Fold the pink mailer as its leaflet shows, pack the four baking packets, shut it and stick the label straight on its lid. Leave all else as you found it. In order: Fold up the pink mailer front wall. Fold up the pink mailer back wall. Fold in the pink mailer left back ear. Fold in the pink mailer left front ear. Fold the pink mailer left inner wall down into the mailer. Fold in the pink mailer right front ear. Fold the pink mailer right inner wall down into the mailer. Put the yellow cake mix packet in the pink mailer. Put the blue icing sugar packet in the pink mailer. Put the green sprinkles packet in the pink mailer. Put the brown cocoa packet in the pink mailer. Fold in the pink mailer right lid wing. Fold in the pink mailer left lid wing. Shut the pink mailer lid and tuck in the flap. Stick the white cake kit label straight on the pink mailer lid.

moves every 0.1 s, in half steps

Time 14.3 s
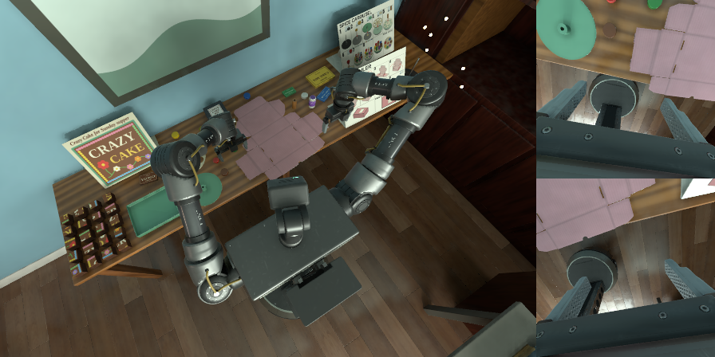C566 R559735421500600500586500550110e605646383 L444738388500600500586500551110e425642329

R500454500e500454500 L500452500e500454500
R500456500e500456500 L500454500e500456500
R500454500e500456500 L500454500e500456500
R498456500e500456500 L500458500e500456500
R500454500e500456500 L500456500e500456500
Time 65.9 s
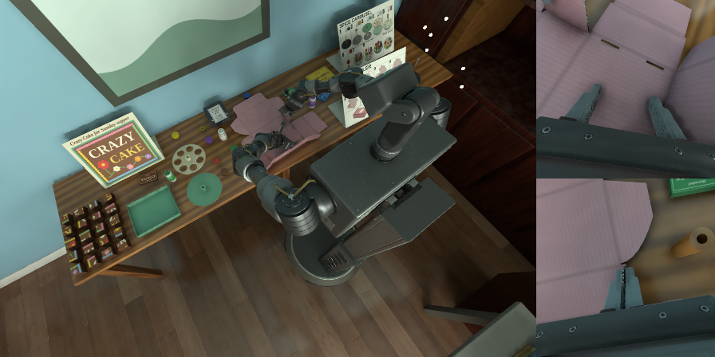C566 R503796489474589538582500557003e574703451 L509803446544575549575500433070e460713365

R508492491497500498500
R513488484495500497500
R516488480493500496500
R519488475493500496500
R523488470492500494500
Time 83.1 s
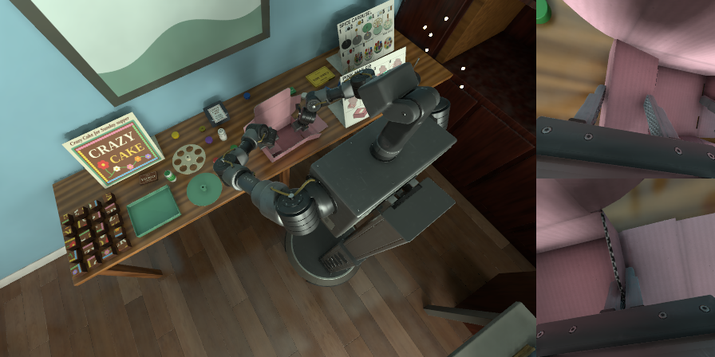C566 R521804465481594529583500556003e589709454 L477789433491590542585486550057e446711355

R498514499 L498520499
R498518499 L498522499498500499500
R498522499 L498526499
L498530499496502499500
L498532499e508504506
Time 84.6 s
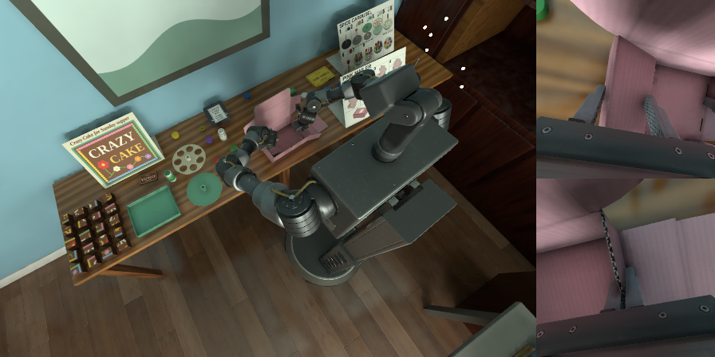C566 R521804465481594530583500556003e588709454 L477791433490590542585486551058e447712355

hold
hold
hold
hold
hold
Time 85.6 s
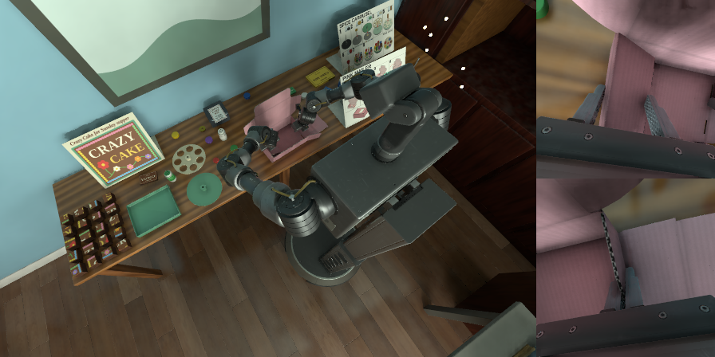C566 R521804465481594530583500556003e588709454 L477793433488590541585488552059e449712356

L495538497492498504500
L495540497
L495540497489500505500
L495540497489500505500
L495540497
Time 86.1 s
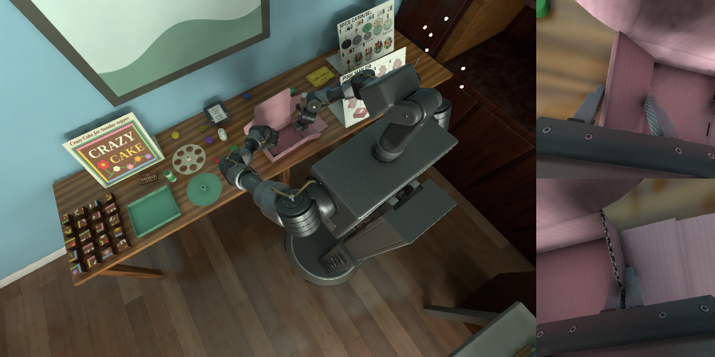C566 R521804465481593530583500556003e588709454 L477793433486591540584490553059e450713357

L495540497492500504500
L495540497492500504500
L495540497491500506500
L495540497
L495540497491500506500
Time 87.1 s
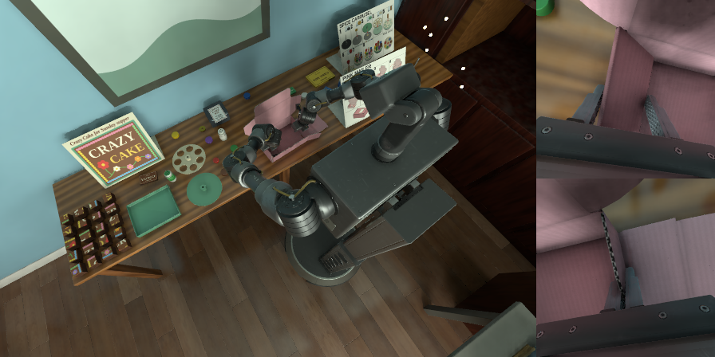C566 R521804465481593530583500556003e588709454 L477796433480591536583496555060e454714360

L495540497491500506500
L496530499493498503500
hold
L494524498
hold
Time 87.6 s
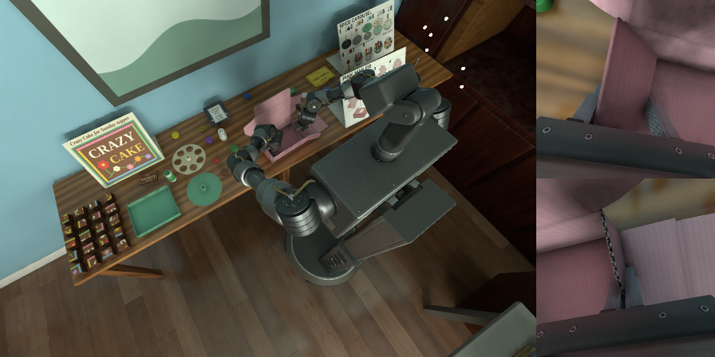C566 R520804465481593530583500556003e588709454 L477799433478592534583500556060e457715361

hold
hold
hold
hold
L496514499496500502493
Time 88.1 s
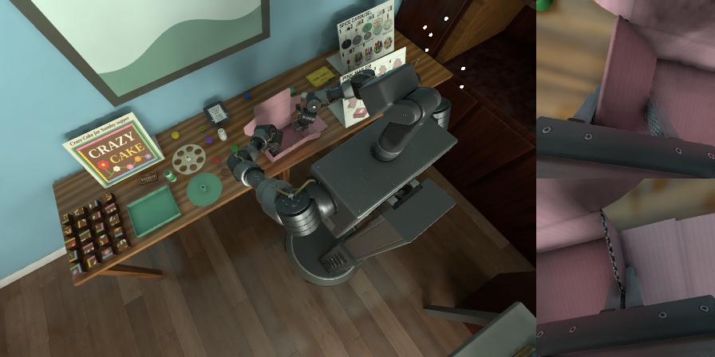C566 R520804465480593530583500556003e589709454 L477800433478592533583500556059e457715361

L496514499
L494514498
hold
hold
L496512499496500502490
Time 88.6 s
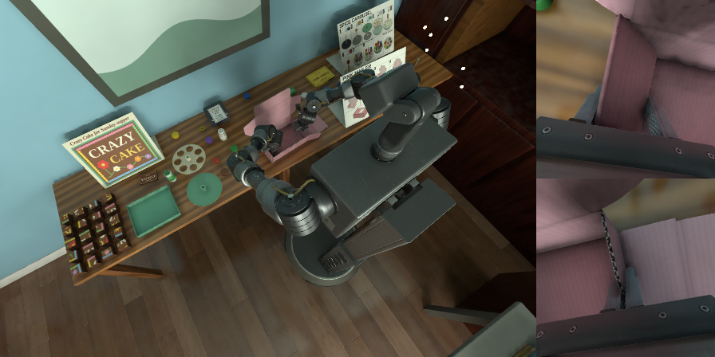C566 R520804465480593530583500556003e589709454 L477800432477592533583500556057e457715361

hold
L496508499496500502490
L496508499497498501490
L494508498497498501490
hold
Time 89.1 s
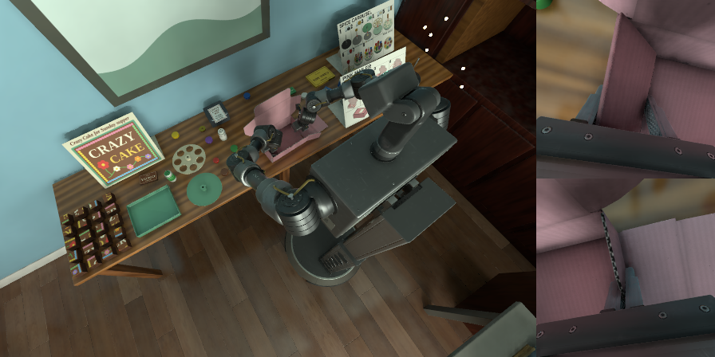C566 R520804465480593530583500556003e589709454 L477801432478592532583500556054e457715361

L492506497
L489506498
L488506497
L486504496
L484504494498500503500
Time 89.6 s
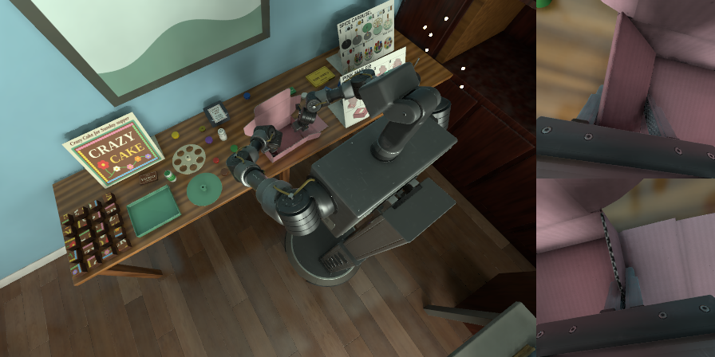C566 R520804465480593530583500556003e589709454 L477801432478592532583500556053e457715361

L483504493498500503490
L483504493
L480504494
L480502494
L480502494e489492498
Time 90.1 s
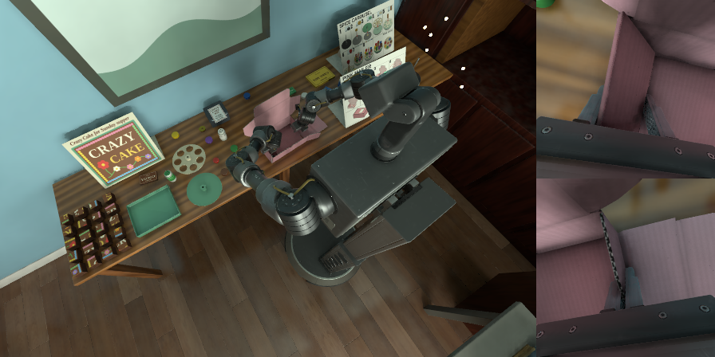C566 R520804465480594529583500556003e588709454 L476801431478592532583501556051e456715360

L480502494
L478502493499500502490
L478502493
L477502492
hold
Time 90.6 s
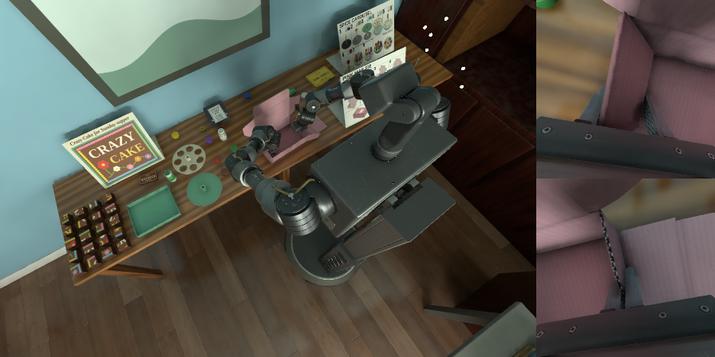C566 R519804464480594529583501556003e588709454 L475801431478592531583501556049e455714360

L478502493501500503490
hold
hold
hold
L480504494501498503490
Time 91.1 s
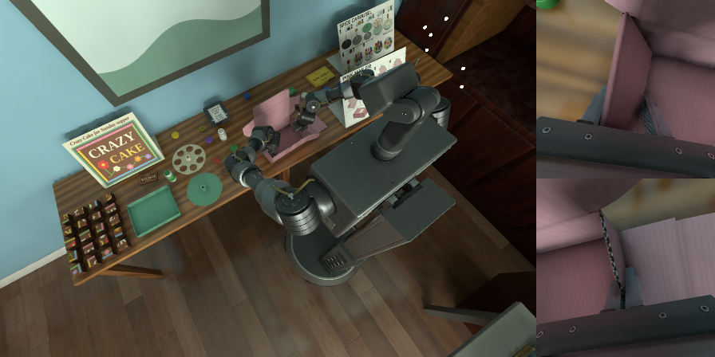C566 R519804464480594529583501556003e588709454 L475801430478592532583500556046e455714360

hold
L482502495
hold
L483502496499500504490
hold
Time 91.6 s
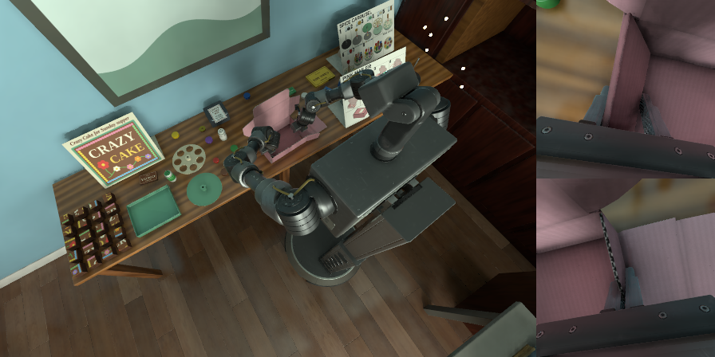C566 R519804464480594529583501556003e588709454 L474801430478592532583500556042e455715360

L483502496499500504490
L485502497501498503490
L485502497501498503490
R512522508 L487502498
L488502499499500504500
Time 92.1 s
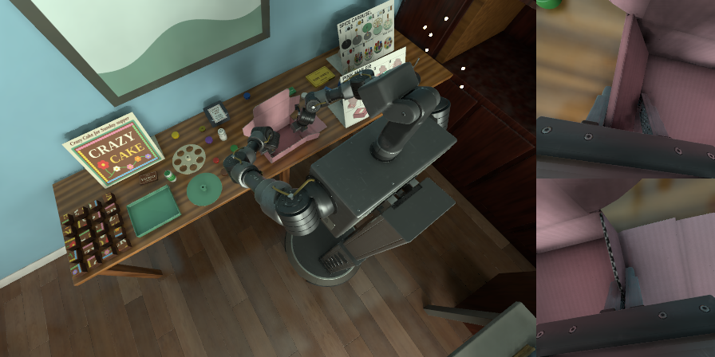C566 R519804464480594529583501556003e588709454 L474801430478592532583500556038e454715359

L488502499499500504490
hold
L490504501499500504490
L490504501499500504490
L492504502501500503490
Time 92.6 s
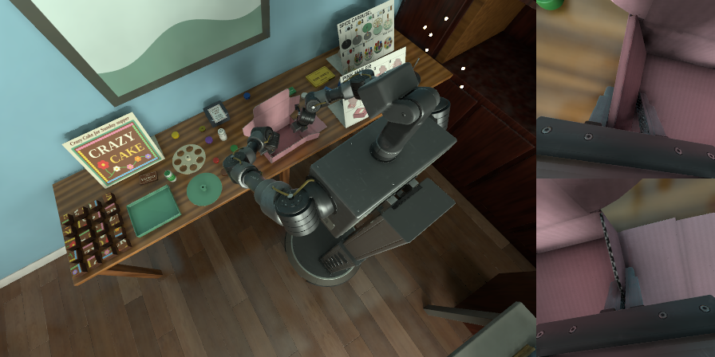C566 R519804464480594529583501556003e588709454 L473801429478592532583500556034e454715359

L492502502501500503490
L493502503499500504490
L493502503499500504490
L495502504499500504490
L495504504499500504490
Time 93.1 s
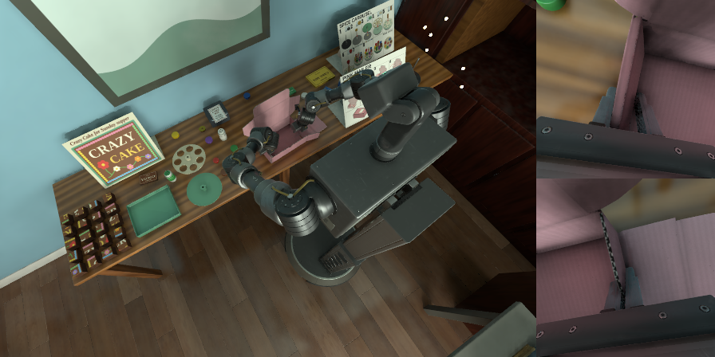C566 R519804464480594529583501556003e588709454 L473801429478592532583500556028e454714359

L498504503499500504490
L498504503499500504490
L499504504499500504490
L501504506499500504490
L503502507498500503490
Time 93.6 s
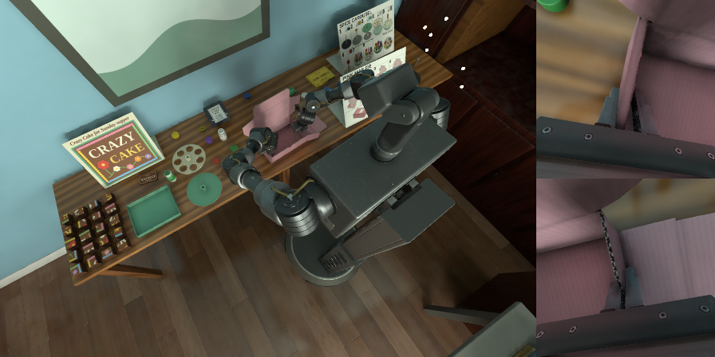C566 R519804464480594529583500556003e588709454 L472801429478592532583500556019e453714358

L504502505498500503490
L506502506501500503491
hold
hold
L506502509
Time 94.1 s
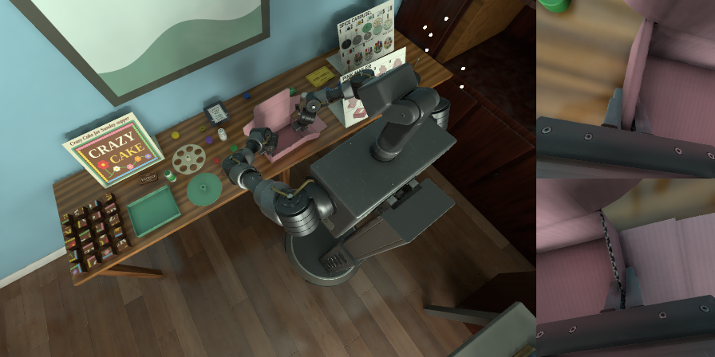C566 R520804465480594529583500556003e588709454 L472801429477592532583501556010e453715358

L506502509499500502497
hold
hold
hold
L511502509499500502497
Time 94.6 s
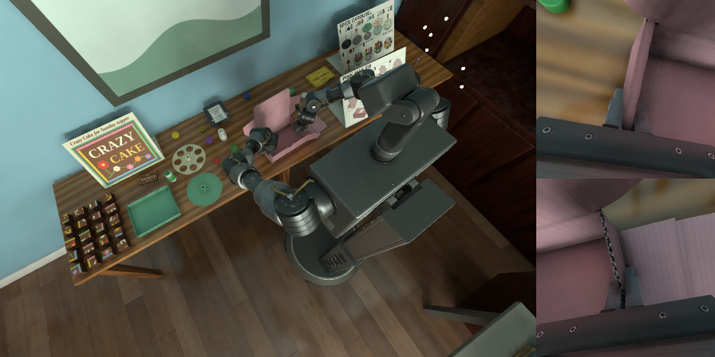C566 R520804465480594529583500556003e589709454 L471801429477592532583501556009e453715358

L514502512499500502495
L516502513
L517502514
L519502515
L520504516
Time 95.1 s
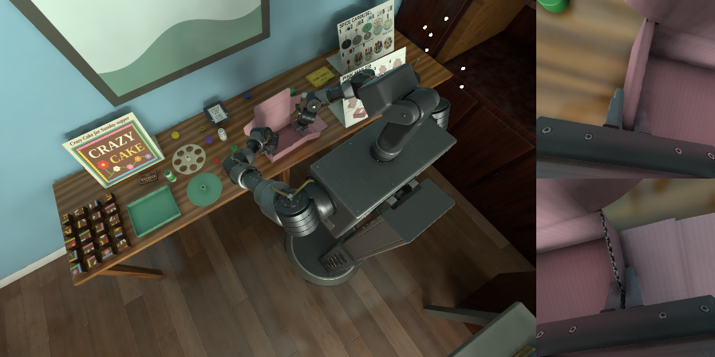C566 R520804465480593530583500556003e589709454 L472801429477592532583501556008e454715359

hold
hold
L516502513
hold
hold
L514502512
R498522496 L512502511
hold
L511502509
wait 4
L507506507499500502504
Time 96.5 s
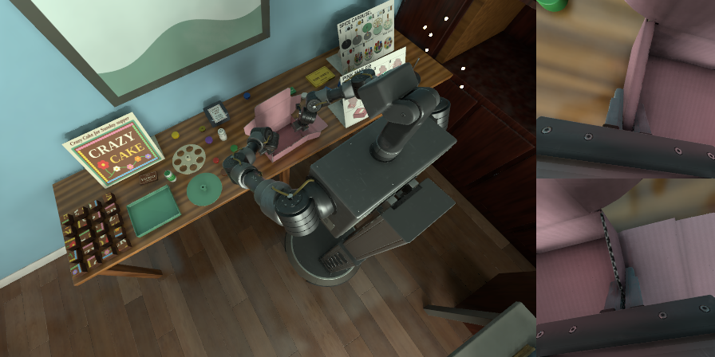C566 R521804466480593530583500556003e589709454 L472801429477592532583501556008e454715359

L506510506499500502507
L502514504
L501518503
L501524503
L501530503
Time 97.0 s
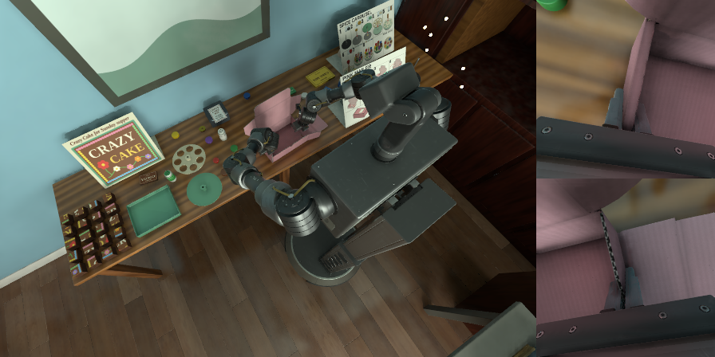C566 R521804466480593530583499556003e589709454 L472802429477592532582501557009e454715358

L501534503
L501540503
L501544503
L499548502
hold
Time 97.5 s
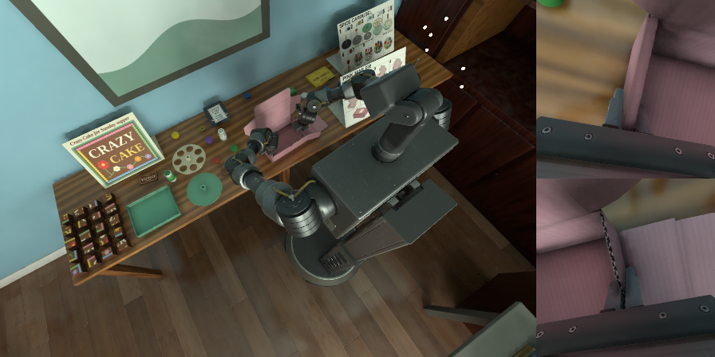C566 R521804466480593530583499556003e588709454 L472803429478593531582500557009e455716359

L499544504
L499544504
hold
hold
hold
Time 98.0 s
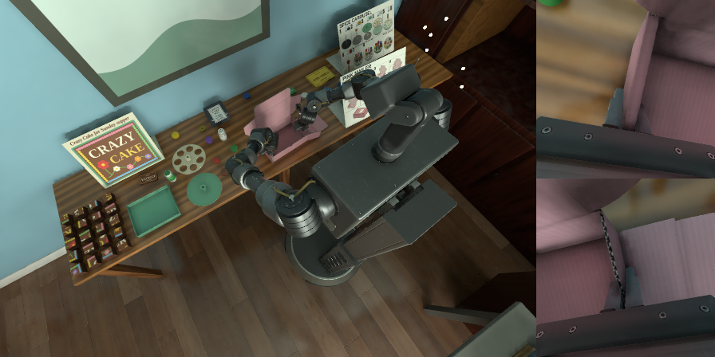C566 R521804466480593530583499556003e588709454 L473803429478593530582501557009e455716359

hold
hold
hold
hold
hold
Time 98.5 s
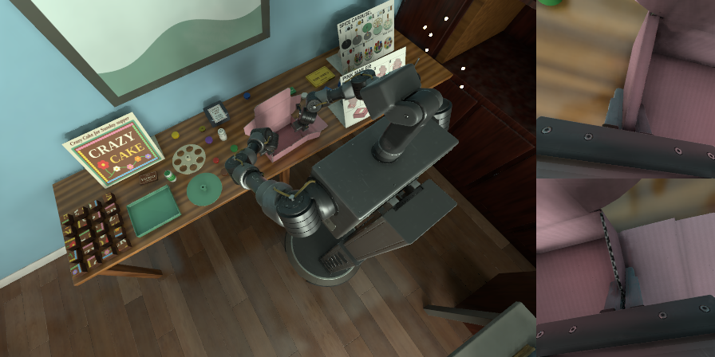C566 R521804466480593530583499556003e588709454 L473803429478593530582501557009e455716359

Le512510501
hold
hold
hold
hold
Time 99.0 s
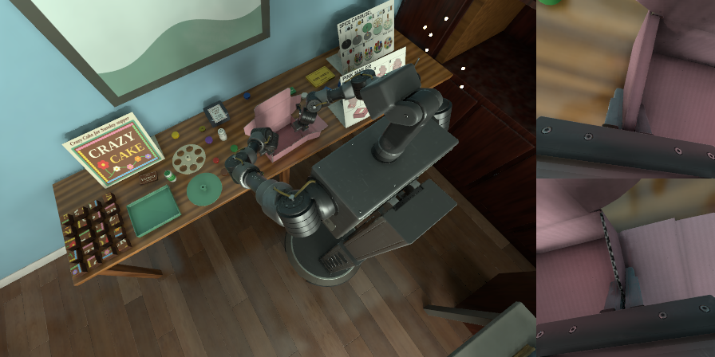C566 R521804466480593530583499556003e588709454 L473803429478593530582501557009e455715360

R498522496498498499514
R497516498498498499506
R498512499496498499513 L499542504
R498506499
R497502501
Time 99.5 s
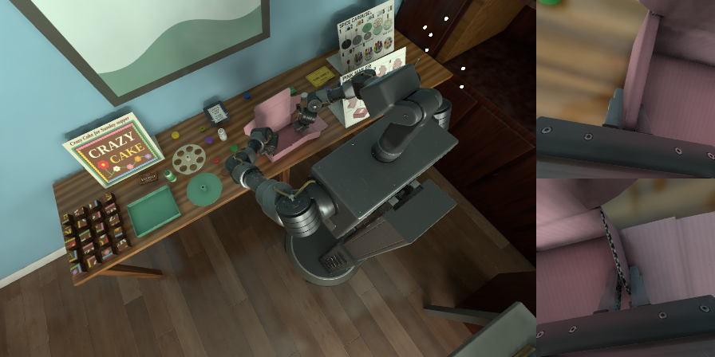C566 R521804465480594529582500557016e589709454 L473803429479593530582501557009e455715360

L498542503504500505500
hold
R497504508 L498542506
hold
R496504507
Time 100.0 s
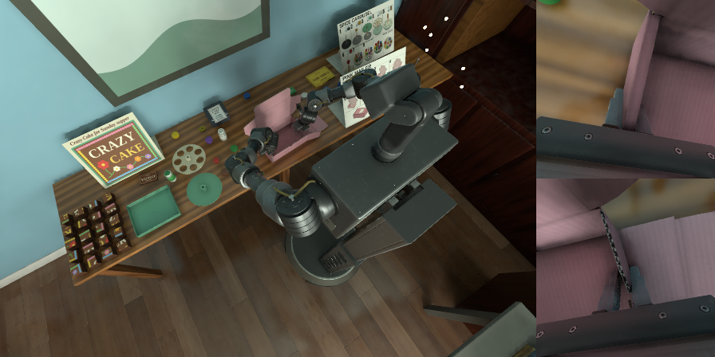C566 R521803465480594529582500557016e590709454 L473803429479593530582501557009e455715360

hold
hold
hold
hold
hold
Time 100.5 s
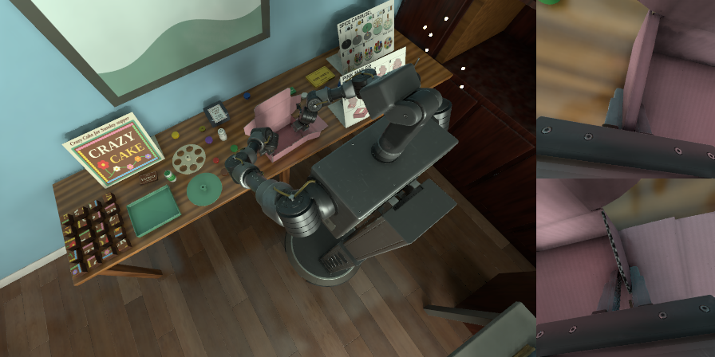C566 R521803465480594529582500557016e589708454 L473803429479593530582501557009e455715360

hold
hold
R496508507
R494510508
R493512510
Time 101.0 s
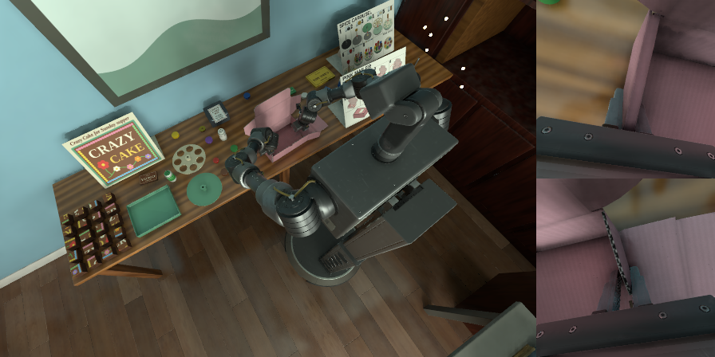C566 R521803465480594529582500557016e589709454 L473803429479593530582501557009e455715360

R494512513
hold
hold
hold
L497534505
L498526506
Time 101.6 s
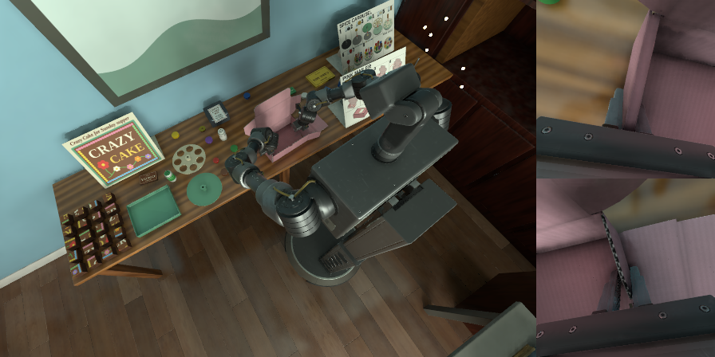C566 R520804466480594529582500557016e589709454 L473803429479593530582501557009e455715360

L498518506
R497508505 L497510505
R491508496 L491510499
R483506486 L483510489
R468506469 L468510472
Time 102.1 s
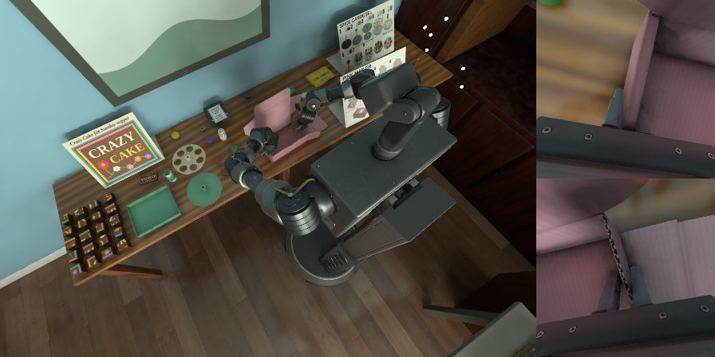C566 R519804466480594529583500556016e588709454 L472803428478593530582501557009e454715358

R456506454e458508479 L452510456e456498458
R450506445e451510477 L445510446e450496452
R451506448e452510475 L447512446e453496452
R463508461 L457512457
R477506473 L471512471
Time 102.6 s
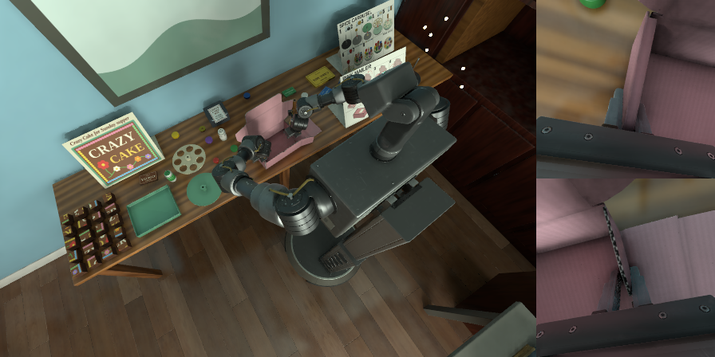C566 R509804454480594529582500557016e578711449 L462803418478593531582500557010e443714348

R487506487 L482512483
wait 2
L493512496
R498506499
R499506502 L493514496
R499504504 L493518496
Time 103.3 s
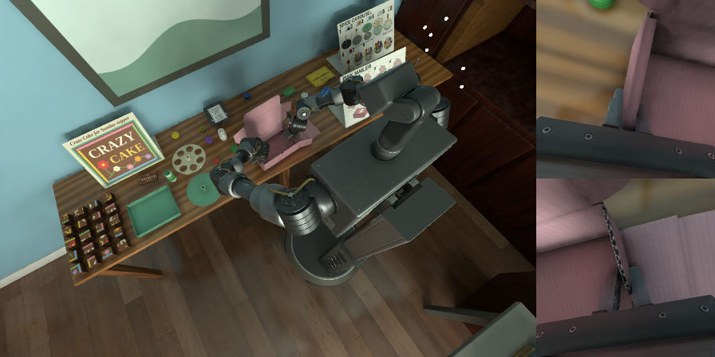C566 R508804453480594529582500557016e577711448 L461803416478593531582501557009e442714347

R499502509498498499500 L493520496
R499500512 L493522496
R493490510502498501516
R481476499505498503500
R466466487505498503529
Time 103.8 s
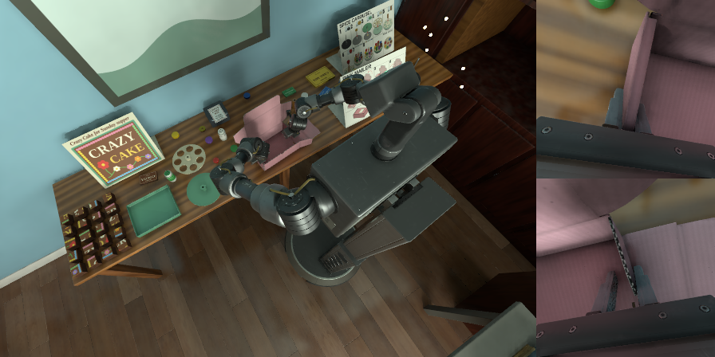C566 R506801453478593530581500558033e577710449 L461803416478592531582501557009e442714347

R453464476503500502500
R440472474
R430486479e435488468
R425496493
R425500508
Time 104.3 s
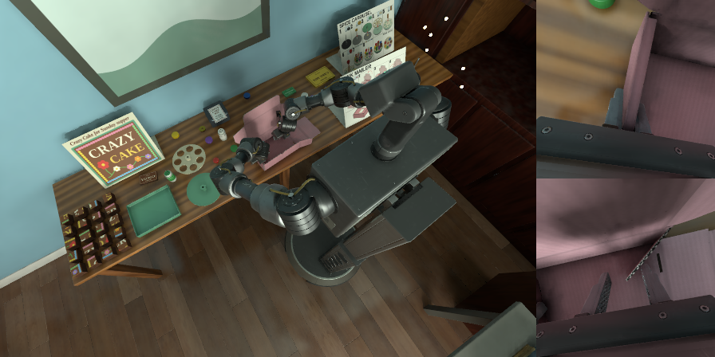C566 R492796449478593530582500558045e564708443 L461803416478592531582501557009e442714347

R441502516
R466502511
hold
hold
hold
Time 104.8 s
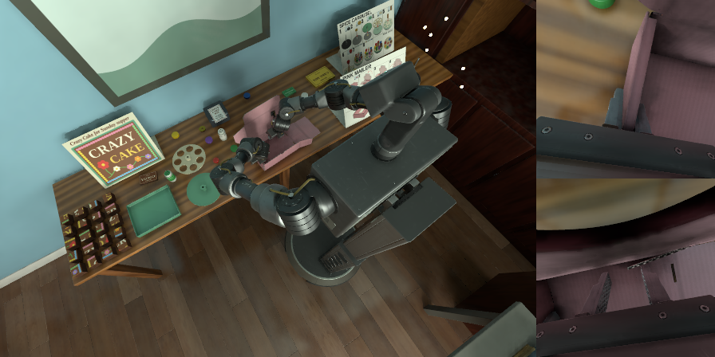C566 R486796450478593530581500558045e558707439 L461803416478592531582501557009e442714347

hold
R497502501
R498500499
hold
hold
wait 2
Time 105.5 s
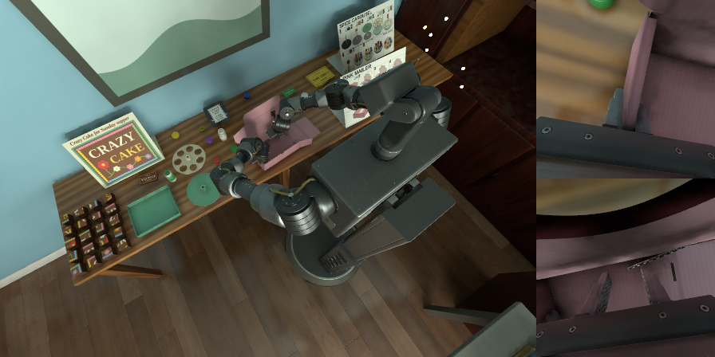C566 R486795450478593531582501558045e558707439 L461803416478592531582501557009e442714347

R503500499498498499500
R533490491488490497500
R566474484477480494493
R578454495472474496500e582468572
R572444507472472496479
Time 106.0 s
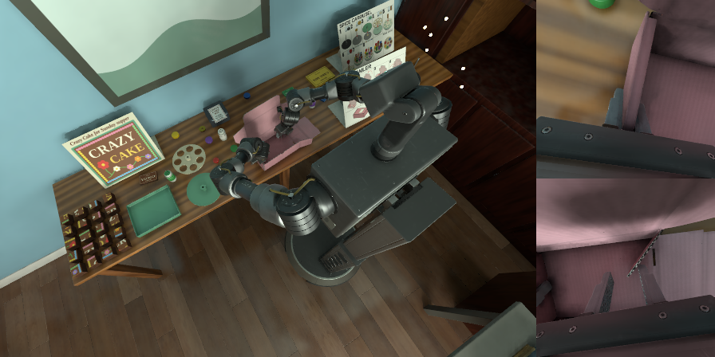C566 R498789448477596515573507568031e569704448 L461803416478593531582501557009e442714347

R569448505476468496500
R578462492482464495484
R589474478487462494500
R596482468492460494491
R588490451498460496500
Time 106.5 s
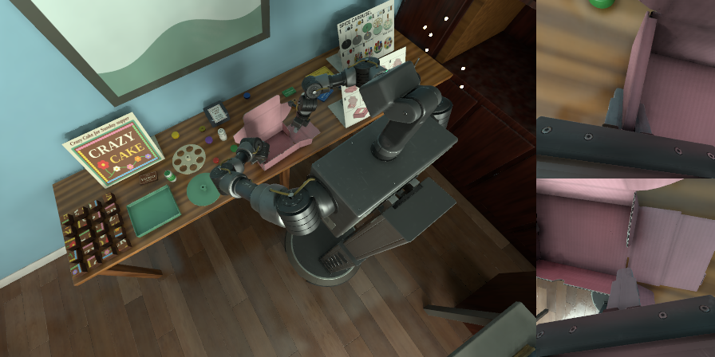C566 R519780444479598497550513585000e588698459 L461803416478593531582501557009e442714347

R579498432502460497500e552498513
R567504415505462496500
R558510409508464496500
R542526427513472492500e481516489
R526546455519482489500e451510487
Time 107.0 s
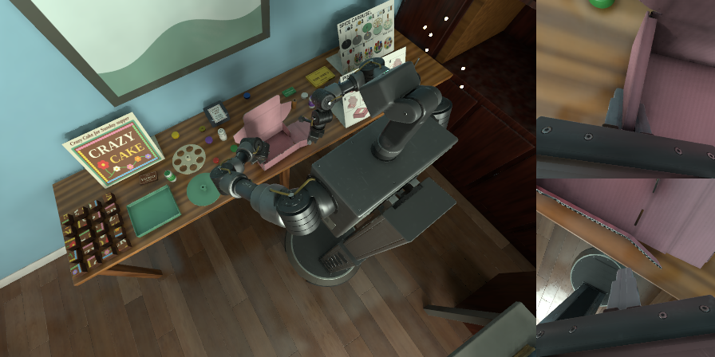C566 R534783426483599500525504597000e595700460 L461803416478593531582501557009e442714347

R507564486525492488500e433516477
R499572512527498489500e442528471
R504558544517508492500
R513536574507518497500
R504518592499522502500
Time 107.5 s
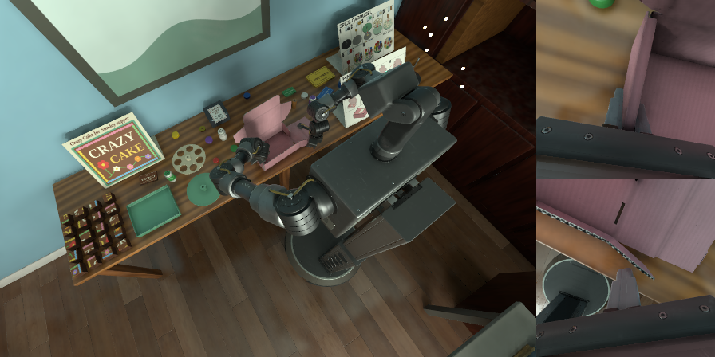C566 R537796434490598514530489595000e588704457 L461803416478593531582501557009e442714347

R480512590498522503500
R446510577498522503500
R423512557496522502500
R407514527493522500500e423500475
R407514498489522495500
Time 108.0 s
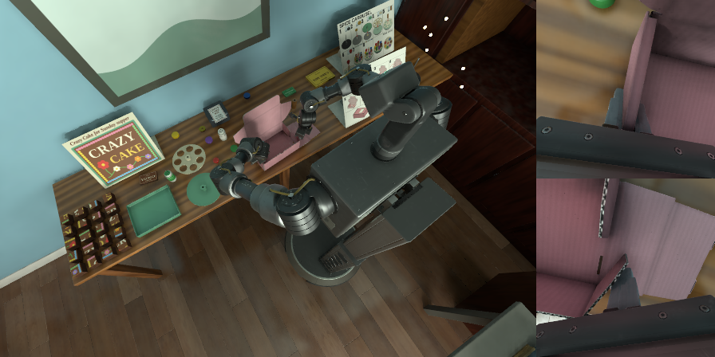C566 R522799448491599512547494588000e583703455 L461803416478593531582501557009e442714347

R412512465486522493500
R426510441486522493500
R451508422489522495500
R475506423493520496500
R493504450
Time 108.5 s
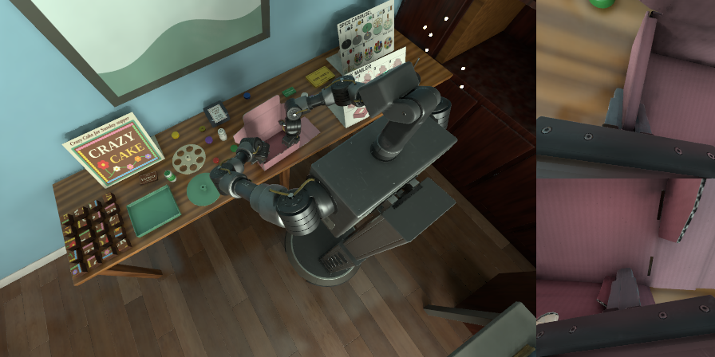C566 R510800432498600504562499579000e565707444 L461803416478593531582501557009e442714347

R497502479498504499500
hold
R497498505
R501480534502502501500
R507458565503504502500
